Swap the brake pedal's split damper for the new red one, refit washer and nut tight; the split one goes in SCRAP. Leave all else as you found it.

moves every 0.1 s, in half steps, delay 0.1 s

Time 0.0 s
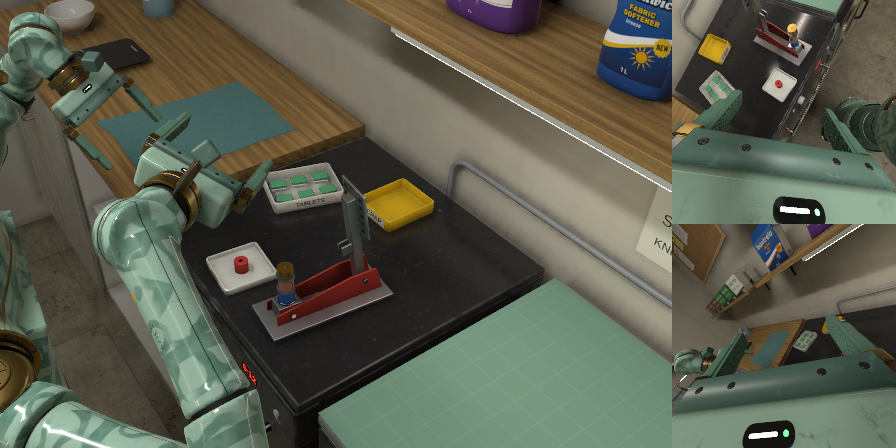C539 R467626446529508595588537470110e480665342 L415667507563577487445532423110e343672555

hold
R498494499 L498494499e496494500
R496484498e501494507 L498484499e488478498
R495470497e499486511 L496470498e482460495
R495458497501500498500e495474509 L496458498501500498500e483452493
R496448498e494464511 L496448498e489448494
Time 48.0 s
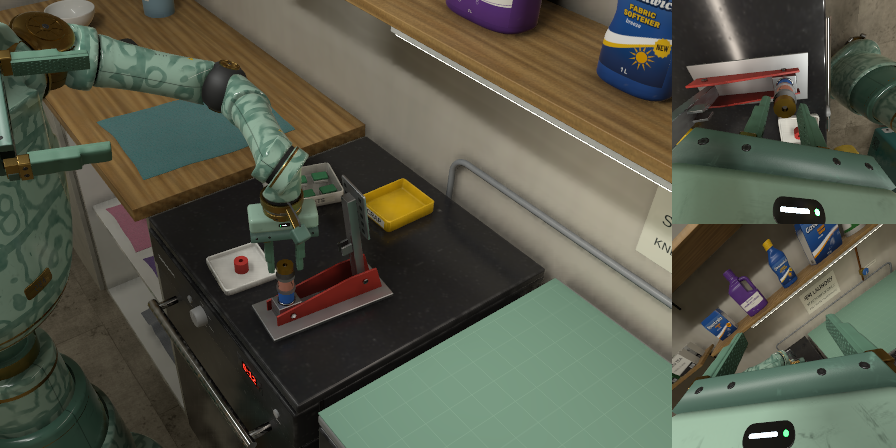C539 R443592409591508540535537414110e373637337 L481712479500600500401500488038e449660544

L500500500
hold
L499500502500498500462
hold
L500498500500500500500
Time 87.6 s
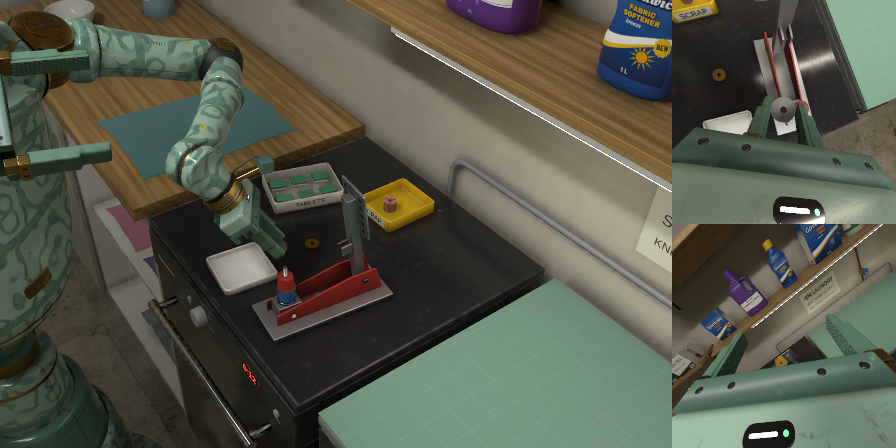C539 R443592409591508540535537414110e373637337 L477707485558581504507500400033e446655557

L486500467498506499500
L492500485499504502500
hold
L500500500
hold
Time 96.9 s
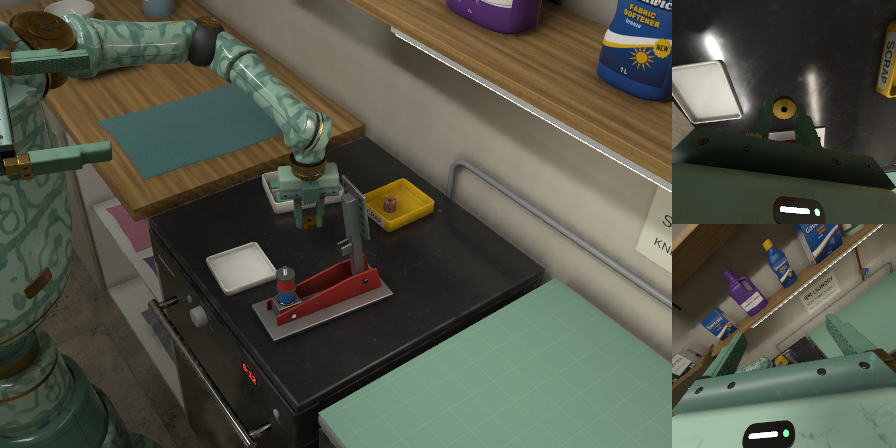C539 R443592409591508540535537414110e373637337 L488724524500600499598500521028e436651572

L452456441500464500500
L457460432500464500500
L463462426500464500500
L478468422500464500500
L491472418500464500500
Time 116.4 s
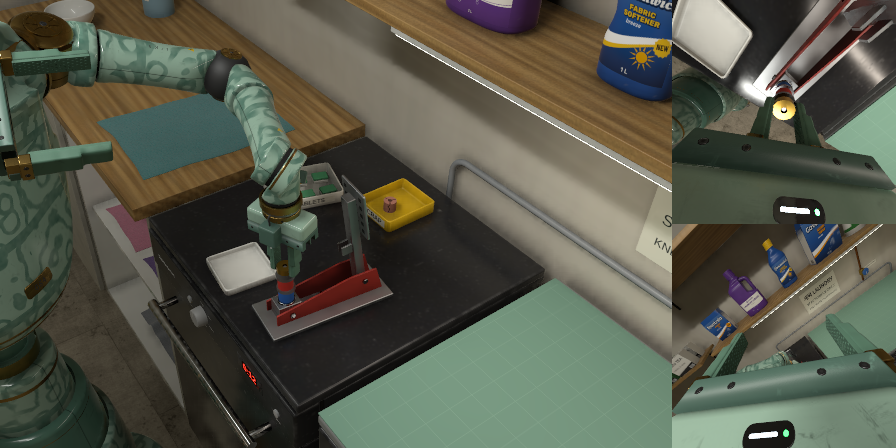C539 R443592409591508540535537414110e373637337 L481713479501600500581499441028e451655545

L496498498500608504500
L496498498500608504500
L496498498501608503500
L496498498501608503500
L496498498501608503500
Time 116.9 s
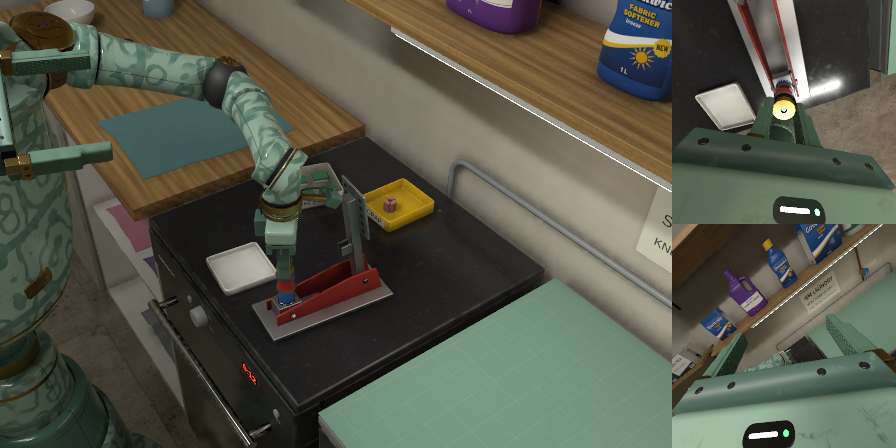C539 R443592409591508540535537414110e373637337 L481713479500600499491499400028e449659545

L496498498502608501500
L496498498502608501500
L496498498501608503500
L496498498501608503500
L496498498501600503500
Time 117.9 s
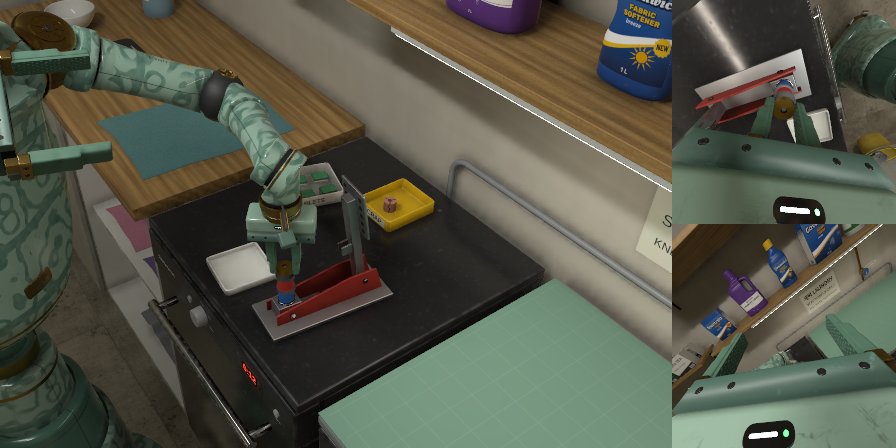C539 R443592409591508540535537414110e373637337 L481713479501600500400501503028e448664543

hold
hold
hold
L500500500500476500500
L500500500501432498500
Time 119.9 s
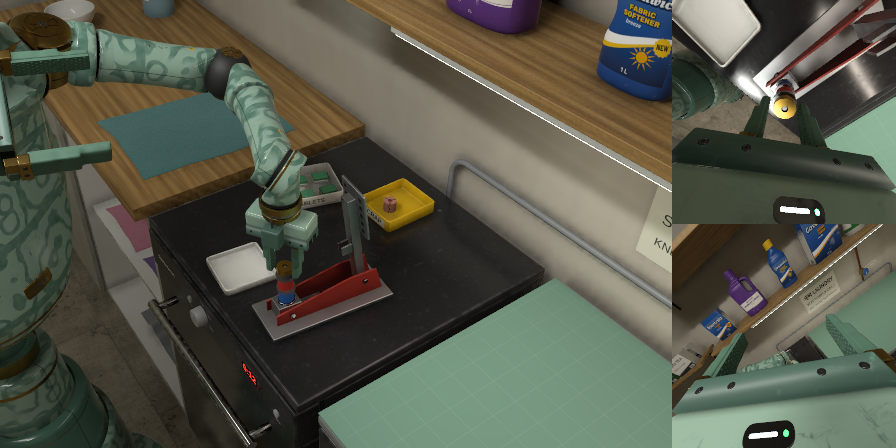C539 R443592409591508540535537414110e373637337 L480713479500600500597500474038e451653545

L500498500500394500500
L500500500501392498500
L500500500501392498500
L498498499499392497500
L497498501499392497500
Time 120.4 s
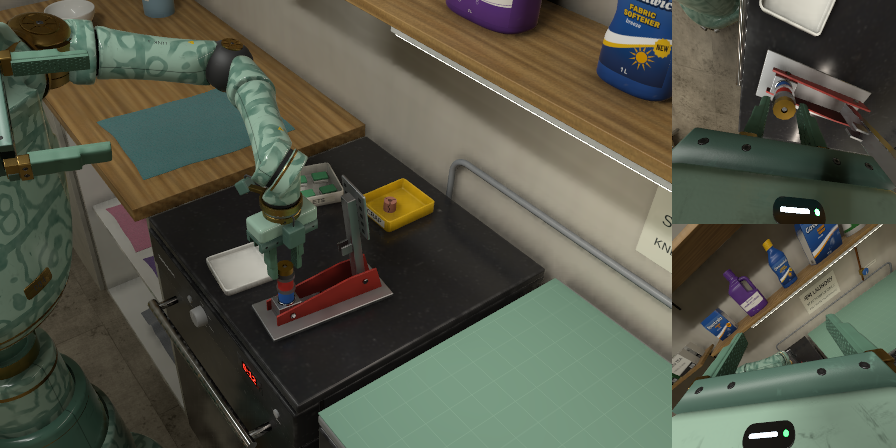C539 R443592409591508540535537414110e373637337 L480713479500600500572500570038e452649545

L499500502498394499500
L500500500498394499500
L500498500501392498500
L497498501501392498500
L498498499499392497500
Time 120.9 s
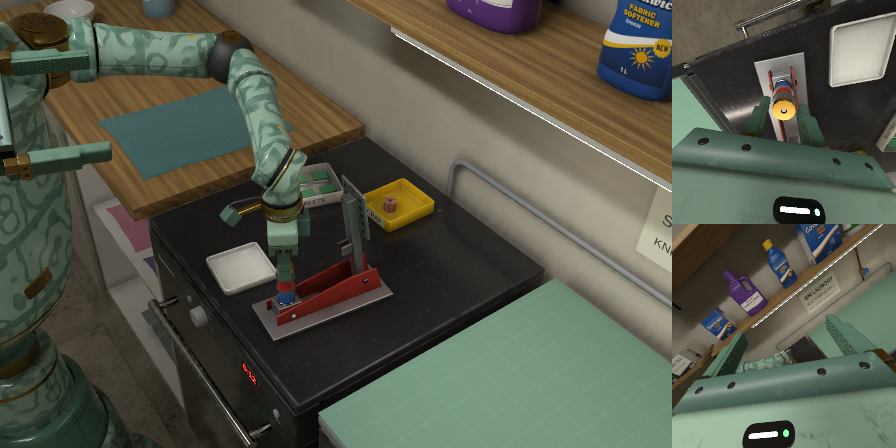C539 R443592409591508540535537414110e373637337 L480713479500600500478500598038e453646544

L499500502499392497500
L500498500500416500500
L500498500500460500500
hold
hold
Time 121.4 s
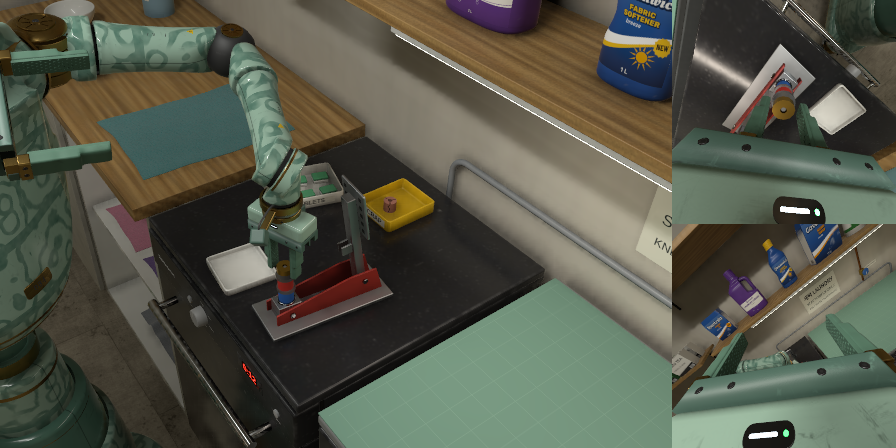C539 R443592409591508540535537414110e373637337 L480713479500600500415500553038e454642544

L499500502500500500462
hold
hold
hold
L497500501500524500500
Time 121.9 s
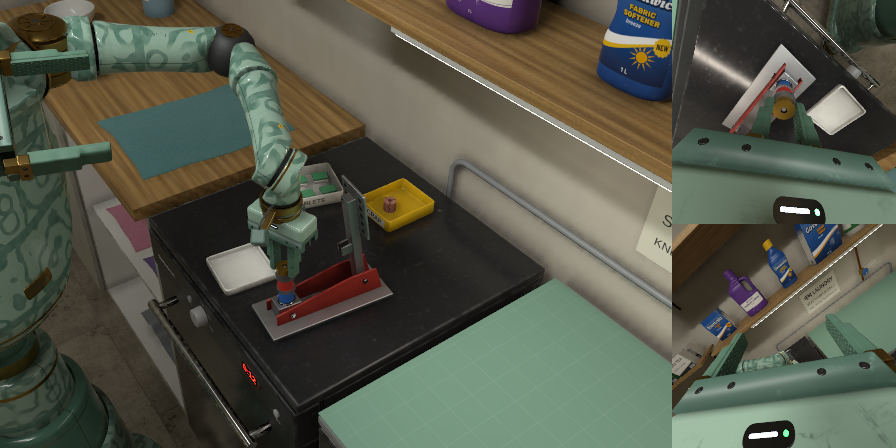C539 R443592409591508540535537414110e373637337 L480713479500600500415500552028e454642544

L497500501499568502500
L497500501499600502500
L497500501501608503500
L498500499501606503500
L498500499501608503500
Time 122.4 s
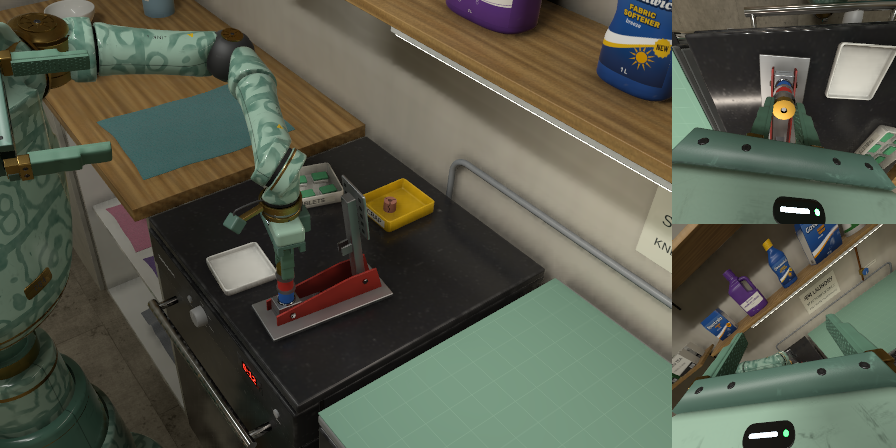C539 R443592409591508540535537414110e373637337 L480713479501600499473501596028e453645545

L498500499501610503500
L498500499501608503500
L498500499501608503500
L498500499501608503500
L498500499501608503500
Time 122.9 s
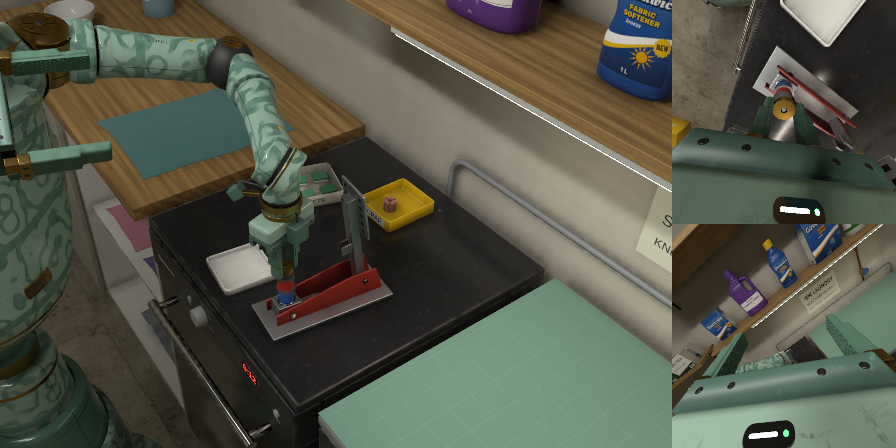C539 R443592409591508540535537414110e373637337 L480713479500600499568500573028e452649545

L498500499502610501500
L498500499501608503500
L496500498501608503500
L496500498501608503500
L497500496501608503500
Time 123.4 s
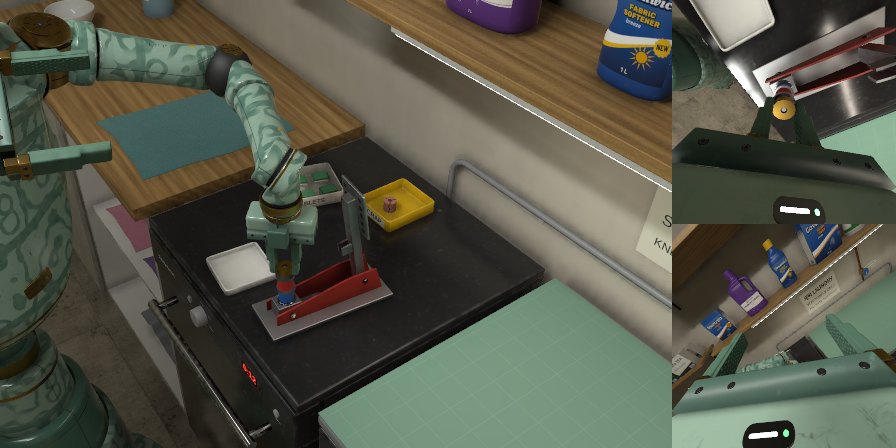C539 R443592409591508540535537414110e373637337 L481713479500600500598500479028e451653545

L496500498501610503500
L496500498501608503500
L496500498500606504500
L496500498500608504500
L496500498501608503500
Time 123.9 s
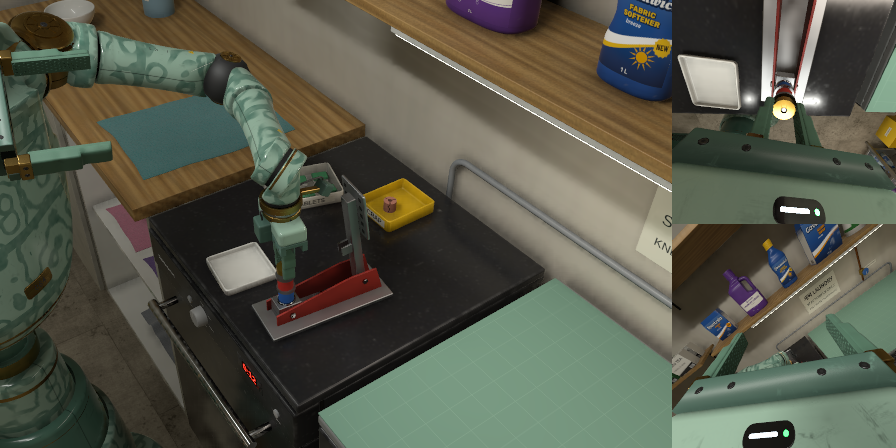C539 R443592409591508540535537414110e373637337 L481713479500600499532499405028e450657545

L496500498501608503500e495520493
L496500498501608503500
L496500498501608503500
L496500498502608501500
L496500498501608503500
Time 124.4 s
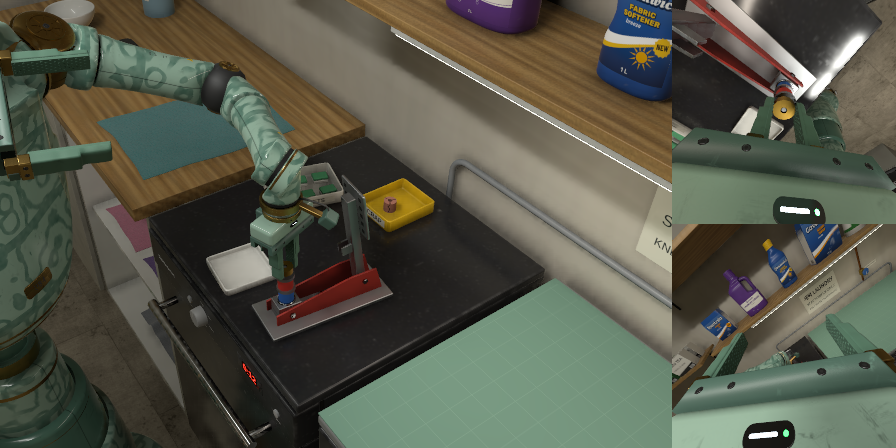C539 R443592409591508540535537414110e373637337 L481713479500600499435500424028e449661544

L496500498501608503500
L496500498501608503500
L496500498501584503500
L496498498499540502500
hold
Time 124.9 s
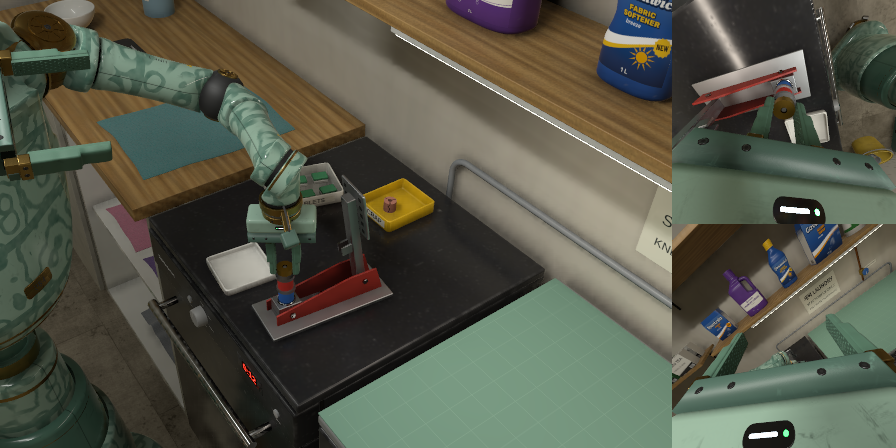C539 R443592409591508540535537414110e373637337 L481713479500600500400500501028e448664543

hold
L496498498499500502510
hold
hold
L500500500
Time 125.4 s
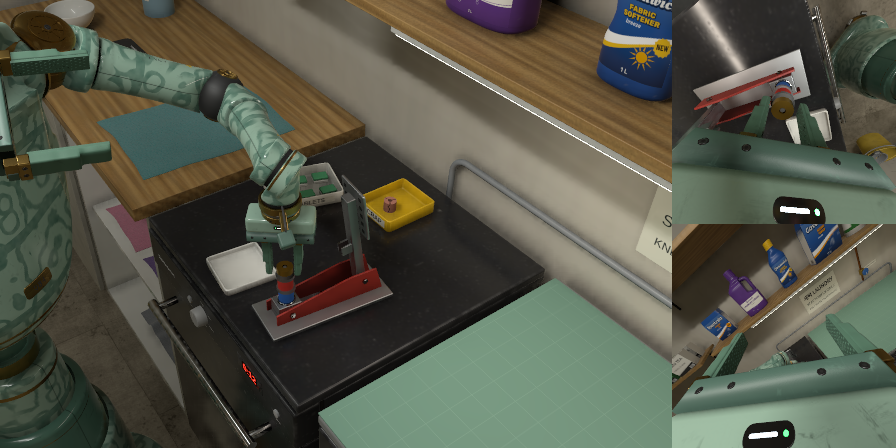C539 R443592409591508540535537414110e373637337 L480713479500600499400500503038e447665543

L500500500500492500500
L500500500501454498500
L500498500501414498500
L500498500501394498500
L499500502498392499500
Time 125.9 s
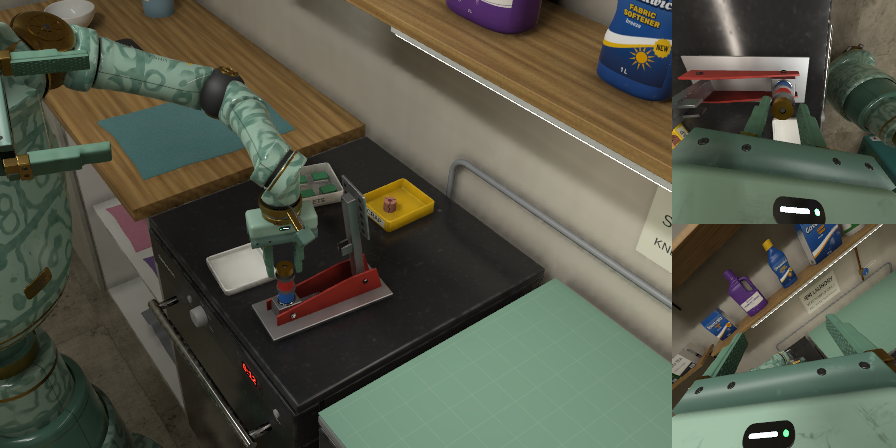C539 R443592409591508540535537414110e373637337 L480713478500600500413500451038e449662543

L499500502499390497500
L499500502501392498500
L500498500499392497500
L500498500499392497500
L498498499500394500500
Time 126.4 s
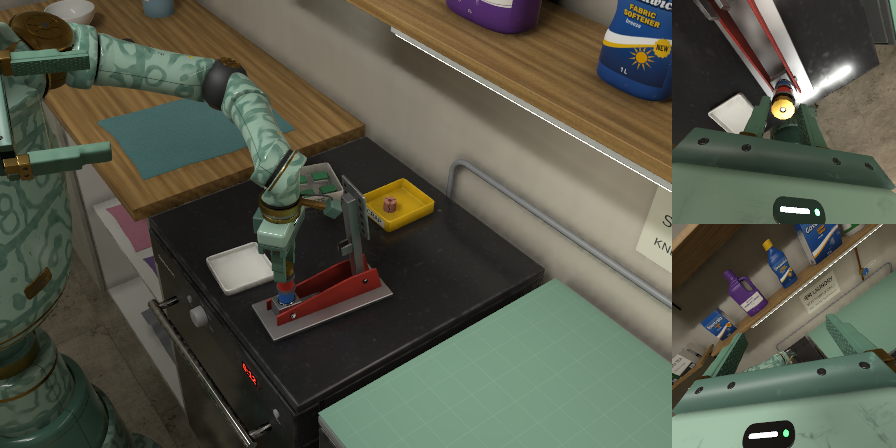C539 R443592409591508540535537414110e373637337 L480713479500600500487500401038e449659544

L497498501500392500500
L499498502501392498500
L499500502499392497500
L500500500499392497500
L500498500500392500500
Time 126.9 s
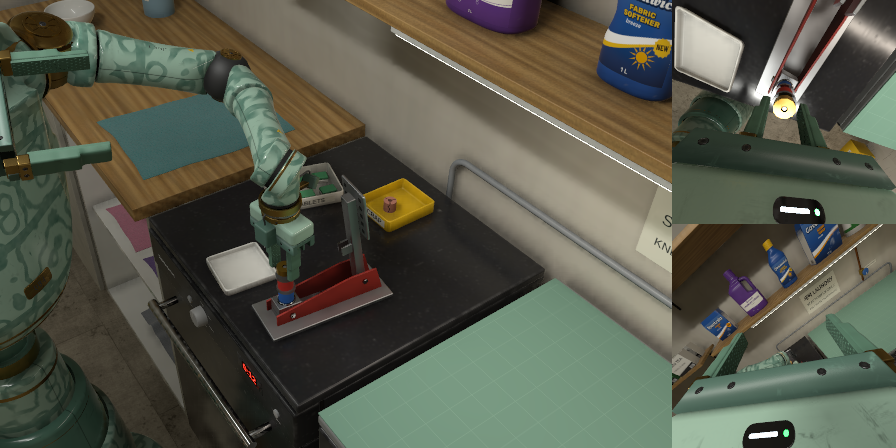C539 R443592409591508540535537414110e373637337 L480713479500600499578499438038e451655545

L500498500500390500500
L500500500501392498500
L499500502501392498500
L497498501499392497500
L497498501499392497500
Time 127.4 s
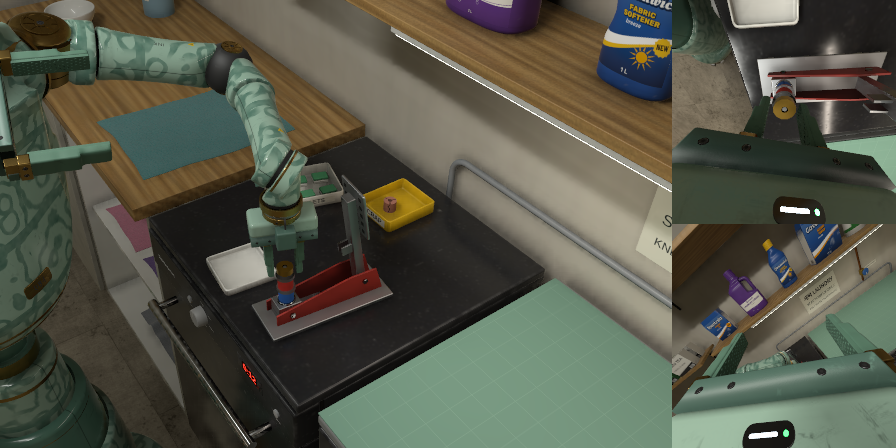C539 R443592409591508540535537414110e373637337 L480713479500600500594500535038e452651545

L500498500498392499500
L500500500500392500500
L500500500501392498500
L499498502499392497500
L499498502499392497500
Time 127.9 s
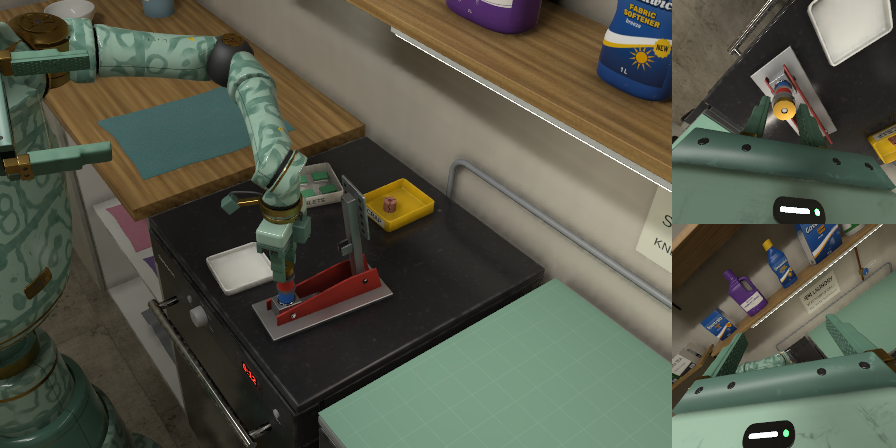C539 R443592409591508540535537414110e373637337 L480713479500600500519500598038e453647544

L499500502500392500500
L498498499498390499500
L498498499499392497500
L500498500501400498500
L500500500500436500500
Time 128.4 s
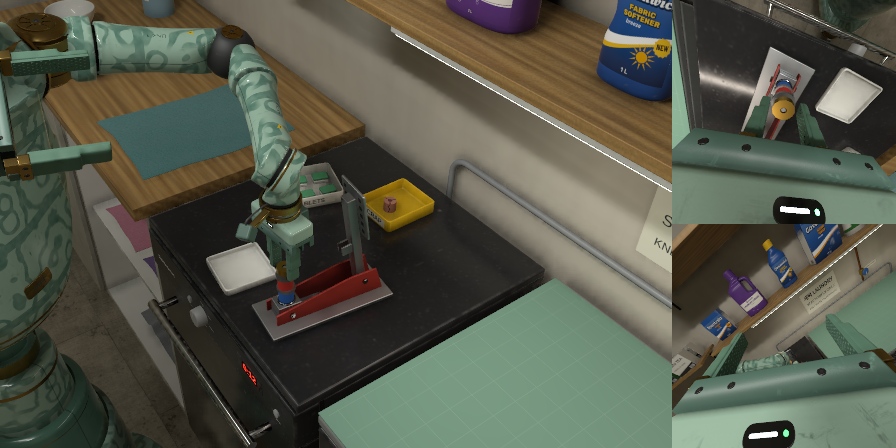C539 R443592409591508540535537414110e373637337 L480713479500600500426500567038e453643544

hold
hold
L499498502500500500462
hold
hold
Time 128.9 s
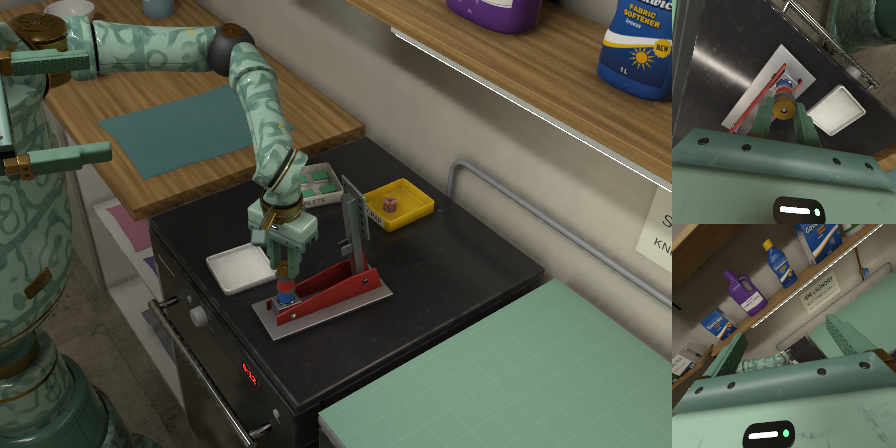C539 R443592409591508540535537414110e373637337 L480713479500600500415500552028e454642544

hold
L497500501500508500500
L498500499500546500500
L498500499500588500500
L498500499499604502500
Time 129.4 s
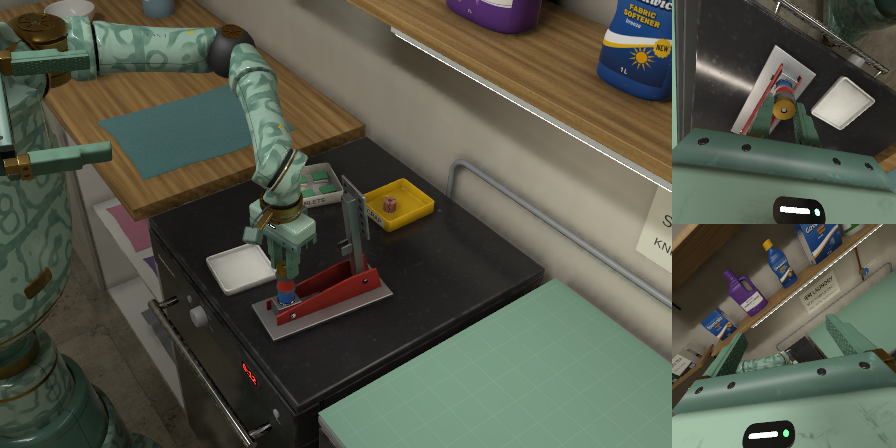C539 R443592409591508540535537414110e373637337 L480713479500600500430500571028e454643544

L498500499501608503500
L498500499501608503500
L498500499501608503500
L498500499501608503500
L498500499501610503500
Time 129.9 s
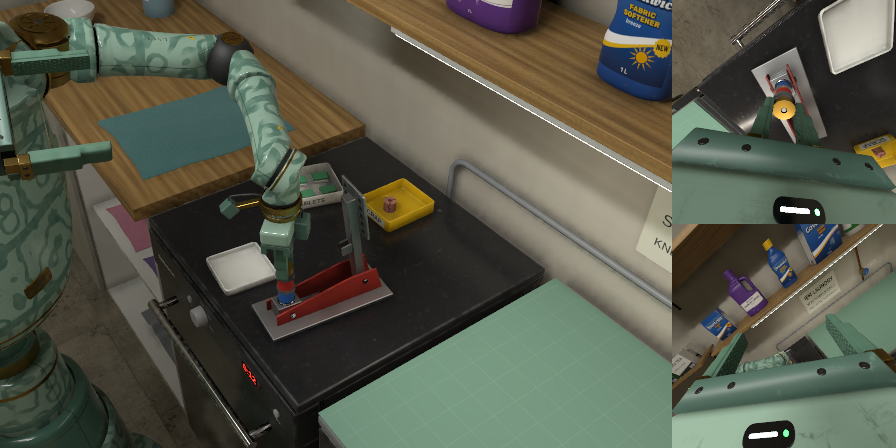C539 R443592409591508540535537414110e373637337 L480713479501600499524501597028e453647545

L498500499501608503500
L498500499501608503500
L498500499501608503500
L498500499501608503500
L498500499501608503500
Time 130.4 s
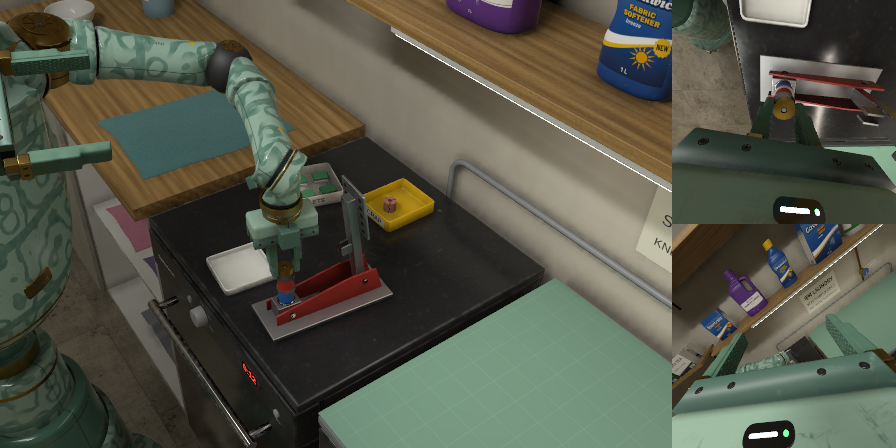C539 R443592409591508540535537414110e373637337 L480713479500600500595500530028e452651545

L496500498501608503500e495522497
L497500496499608502500
L497500496499608502500
L496500498501610503500
L496500498500608504500
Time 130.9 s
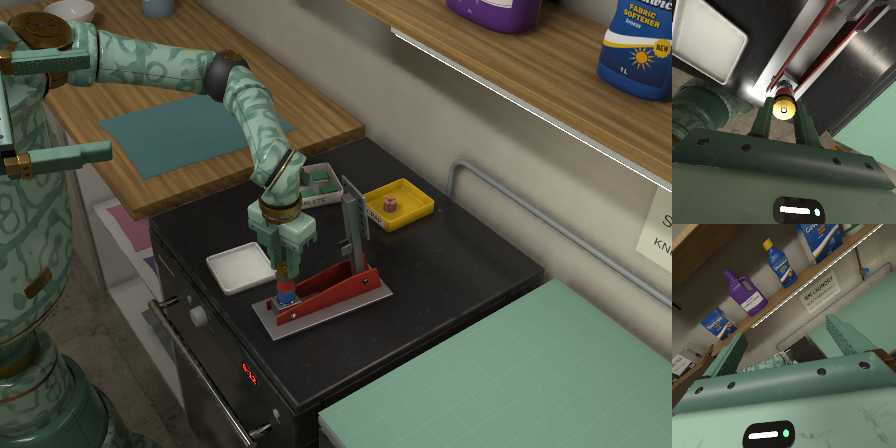C539 R443592409591508540535537414110e373637337 L481713479501600500575499434028e450656545

L496500498500610504500
L496500498501608503500
L497500496501608503500
L497498496503610504500
L497498496501608503500
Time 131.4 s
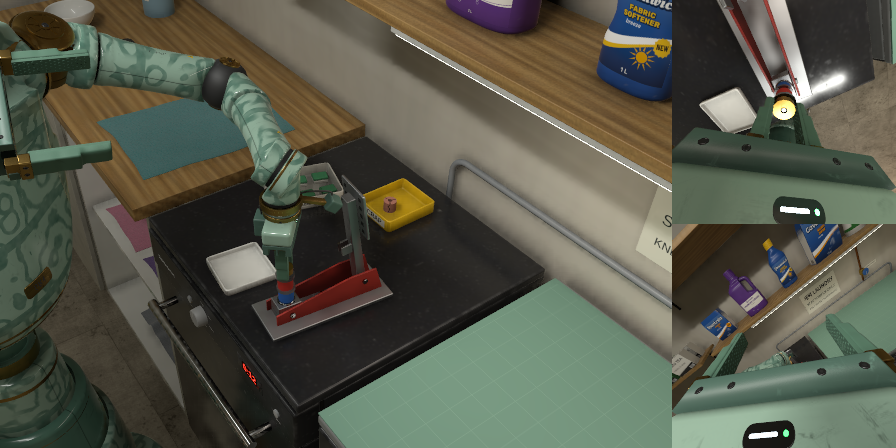C539 R443592409591508540535537414110e373637337 L481713479500600499481499402028e449659545

L497498496502606501500
L497498496500610500500
L497498496499610502500
L497498496501608503500
L497498496501600503500
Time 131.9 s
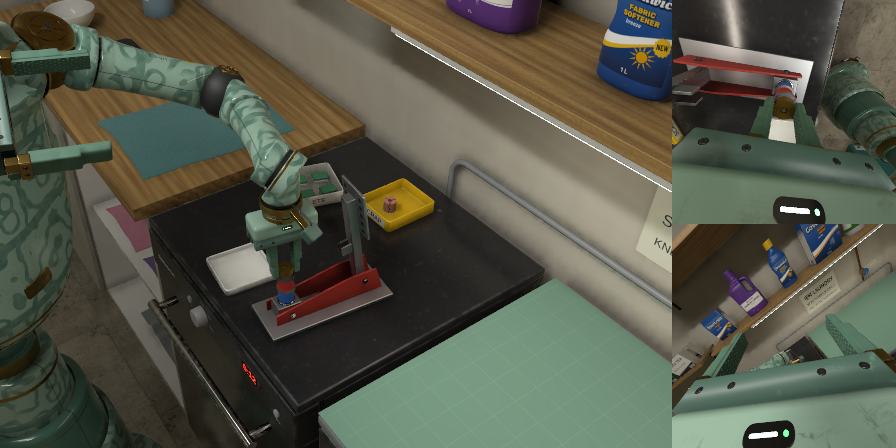C539 R443592409591508540535537414110e373637337 L481714479500600500406500465028e448663544

L497498496499562502500
L497498496499522502500
hold
hold
L497498496499498502510
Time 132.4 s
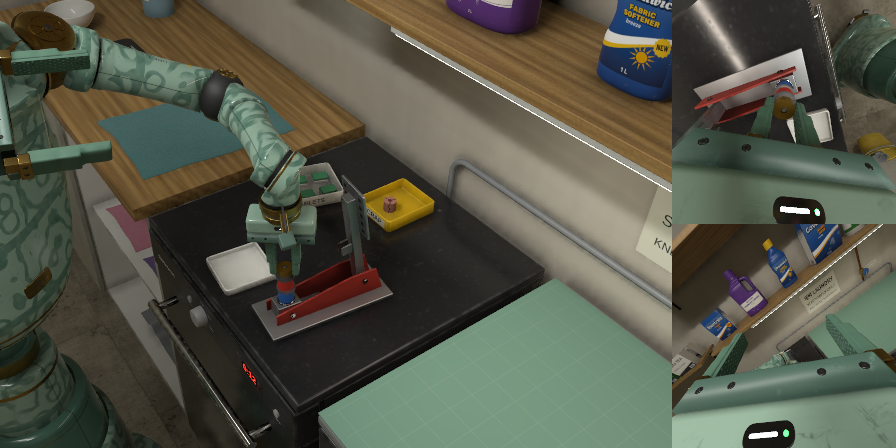C539 R443592409591508540535537414110e373637337 L480714479501600500400501503028e448664543

hold
hold
hold
L499500502500492500500
L499500502500456500500
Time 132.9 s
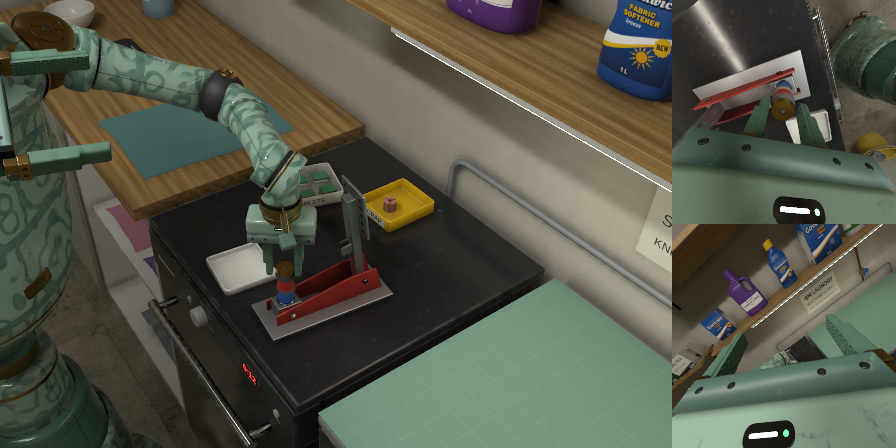C539 R443592409591508540535537414110e373637337 L480714478500600500400500502038e448664543

L500500500499414497500
L500498500499396497500e503494504
L499498502500392500500
L499498502500392500500
L500500500499392497500
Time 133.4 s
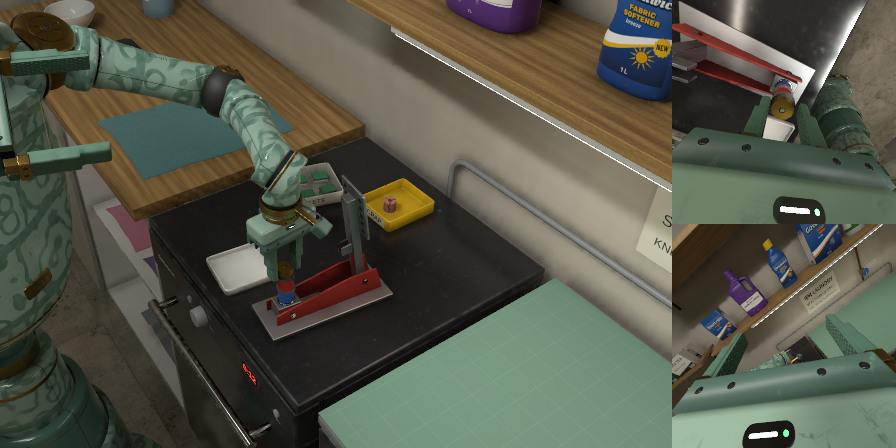C539 R443592409591508540535537414110e373637337 L480713479499600500432499427038e449662544

L498500499499392497500
L499498502501392498500
L499498502501390498500
L500500500501392498500
L500500500500392500500
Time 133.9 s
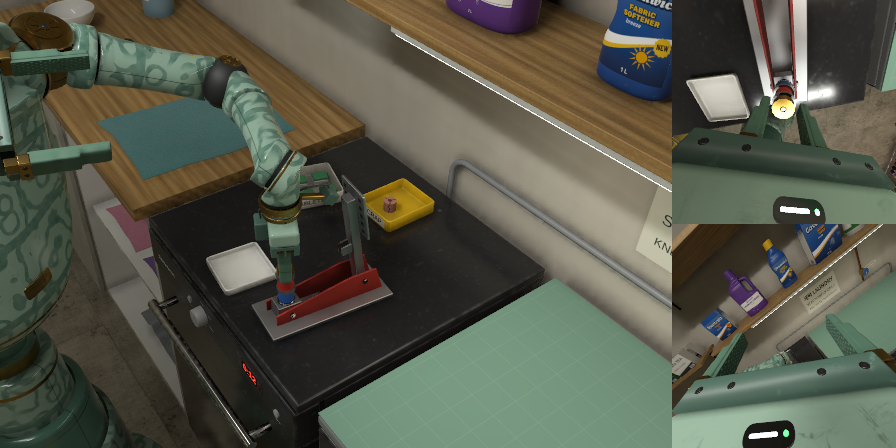C539 R443592409591508540535537414110e373637337 L480714479500600500528500404038e450658544

L500498500499392497500
L499498502499392497500
L499498502500392500500
L499500502500392500500
L498500499501392498500
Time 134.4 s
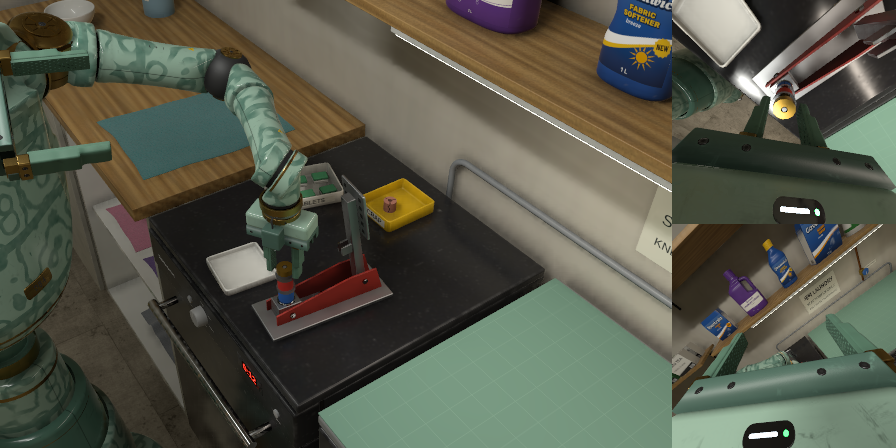C539 R443592409591508540535537414110e373637337 L480714479500600500597500474038e451654545

L498500499501392498500
L500498500499394497500
L499498502499394497500
L499498502498392499500
L498498499498392499500
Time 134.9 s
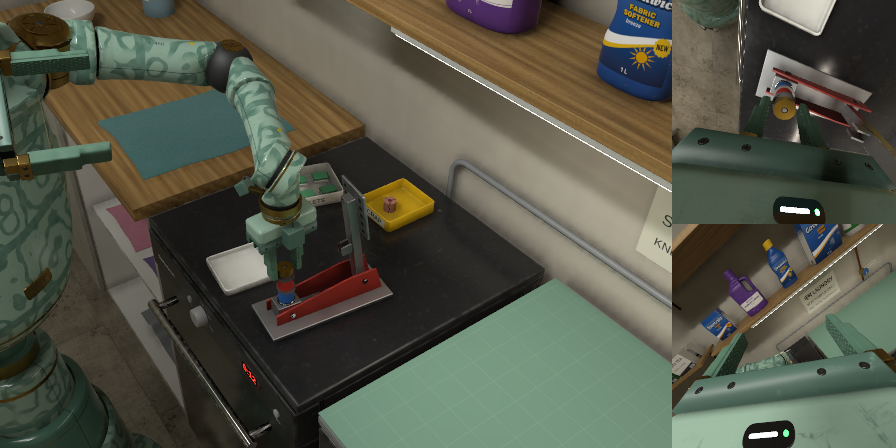C539 R443592409591508540535537414110e373637337 L480714479500600500572500569038e452650545

L500500500500390500500
L500500500501392498500
L499498502501392498500
L497498501499394497500
L497500501499392497500
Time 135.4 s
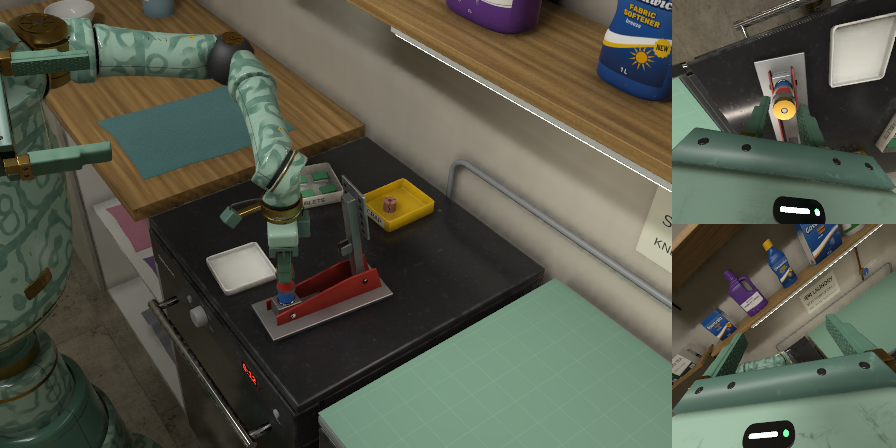C539 R443592409591508540535537414110e373637337 L480714479500600500477500597038e453647544

L500498500499392497500
L500498500498400499500
L500498500500438500500
hold
L500500500500498500500
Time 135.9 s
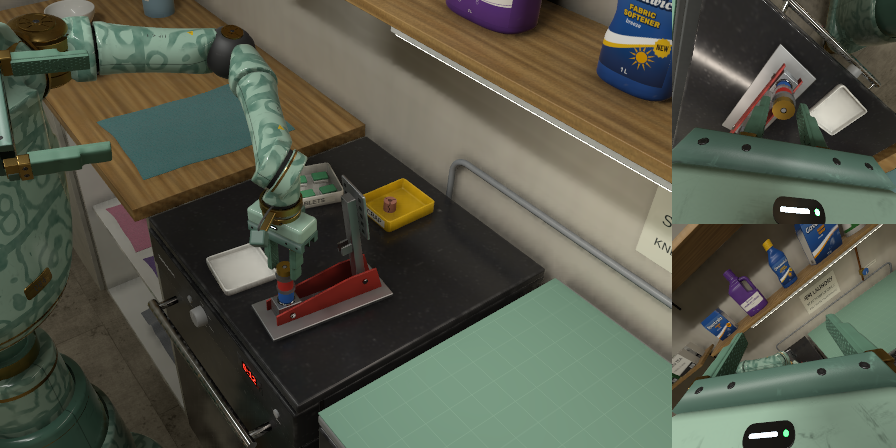C539 R443592409591508540535537414110e373637337 L480714479500600500415500553038e454643544

L500500500500500500462
hold
L497498501
hold
L497498501500508500500
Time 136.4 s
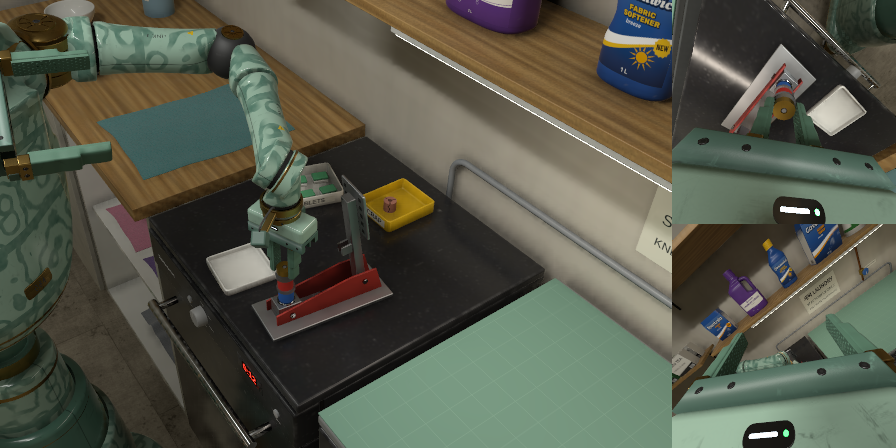C539 R443592409591508540535537414110e373637337 L480714479500600500415500552028e454643544

L497498501500542500500
L498498499499580502500
L498498499499598502500
L498498499499600502500
L498498499501602503500
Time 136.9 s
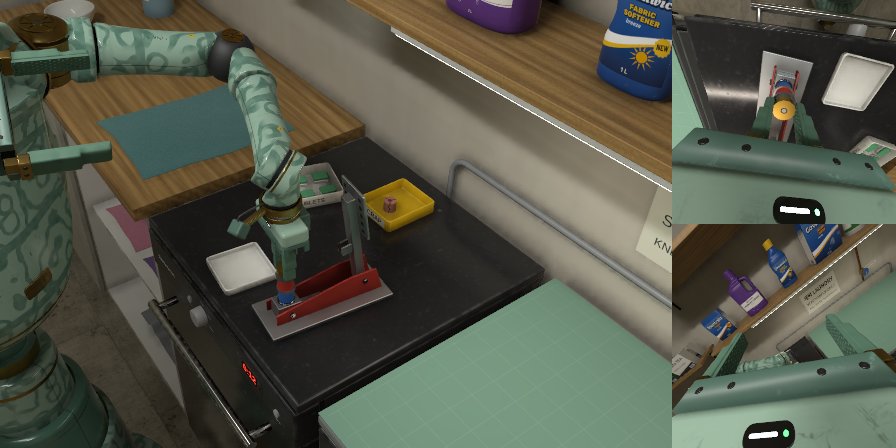C539 R443592409591508540535537414110e373637337 L480714479501600500459501591028e453645544

L498498499501602503500
L498498499501600503500
L498498499501600503500
L498498499501600503500
L498498499501600503500
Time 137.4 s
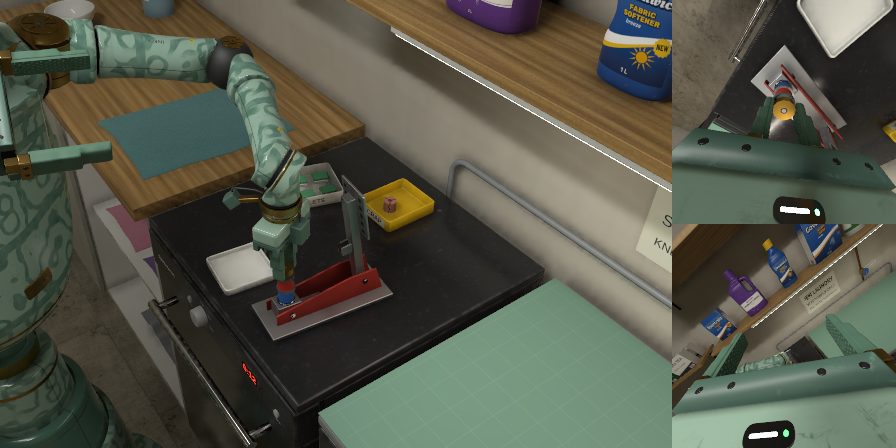C539 R443592409591508540535537414110e373637337 L480714479500600499551500586028e452649545

L498498499501602503500
L498498499501602503500
L498498499501600503500
L497498496499600502500
L497498496499602502500
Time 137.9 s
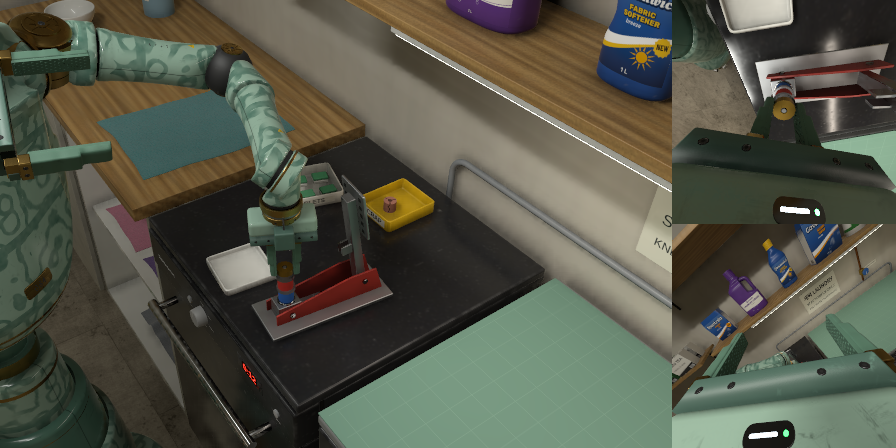C539 R443592409591508540535537414110e373637337 L480714479500600500600500508028e451652545

L497498496501602503500
L497498496501600503500
L496498498501600503500
L496498498500600504500
L496498498500600504500
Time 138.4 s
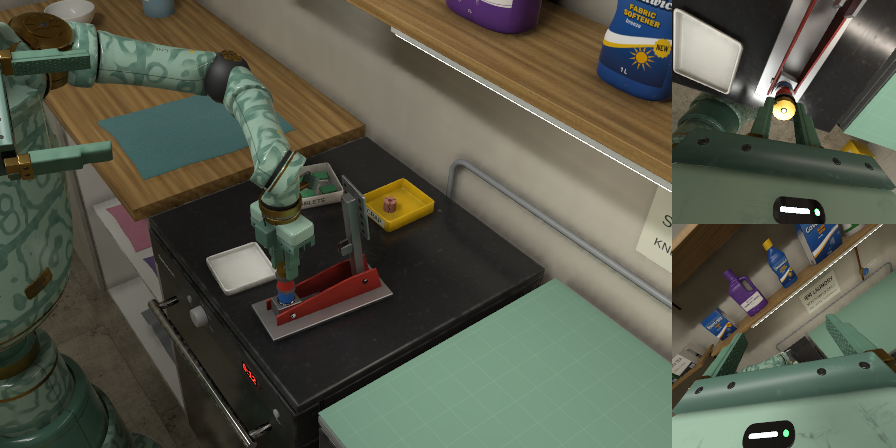C539 R443592409591508540535537414110e373637337 L481714479501600500563499423028e450656545

L496498498501600503500
L497498496501598503500
L497498496501582503500
L496498498501566503500
L496498498502556501500
